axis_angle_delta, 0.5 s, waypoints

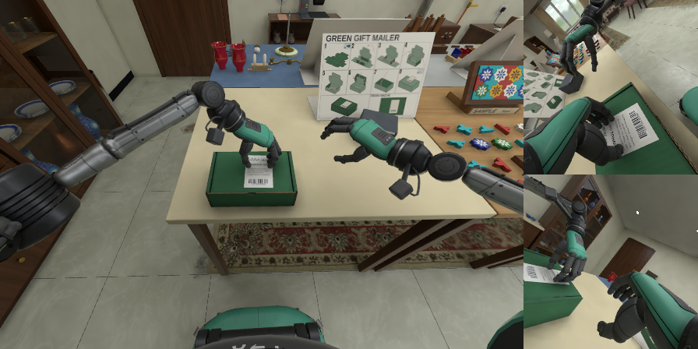R 503 -208 941, 50 40 -77, 61 47 64, 52, tips 15 13 124, 21 80 125, 4 80 125, -12 81 122, -27 83 109. L 503 -19 885, 0 1 -100, -2 100 1, 44, tips 15 -18 125, 21 -76 125, 4 -76 125, -13 -76 122, -28 -78 109. Base. Head -3 43. Camera 139 -5 1283, 63 -4 -77, -5 -100 1

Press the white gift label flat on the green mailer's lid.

right position: 0.0 0.0 0.0; gripper: 5.2; thumb: 0.0 0.0 0.0; index: 0.0 0.0 0.0; middle: 0.0 0.0 0.0; ring: 0.0 0.0 0.0; little: 0.0 0.0 0.0
left position: -3.0 0.2 -0.2; rotation: 0.41 0.14 0.90 0.5; thumb: 0.0 0.1 -0.1; index: 0.0 -0.1 0.1; middle: 0.0 0.0 0.1; ring: 0.0 0.0 0.0; little: 0.0 0.0 0.0
base: 0.0 0.0 0.0
head: 0.1 0.1
